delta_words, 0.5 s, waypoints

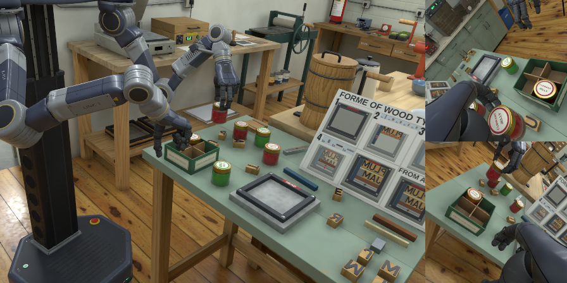R -70 474 857, 0 100 0, 71 0 71, 58, tips 15 10 125, 24 83 126, 6 84 126, -10 40 66, -21 39 60. L 72 446 1164, 0 100 0, -32 0 95, 46, tips 15 -16 124, 24 -78 125, 5 -78 125, -10 -43 56, -22 -42 51. Base. Camera 615, 5 46 89, 100 -10 0

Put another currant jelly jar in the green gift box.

R near 1 close 1t500500500i500500500m500500500r500500499l500500500 L left 40 down 19 near 123 cw 16 close 15t504455483i498525494m500524492r500500500l500500500 B500500500
